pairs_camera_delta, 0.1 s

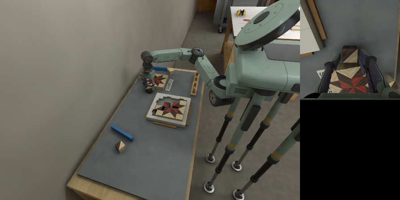R -5 -100 1203, 7 73 68, -85 -31 42, 53. Base. Camera 1647, -7 -73 -68

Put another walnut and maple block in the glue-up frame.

position x=+1 y=+4 z=+4 rotation rx=+0.2 ry=-0.5 rz=+0.2 grip=-19
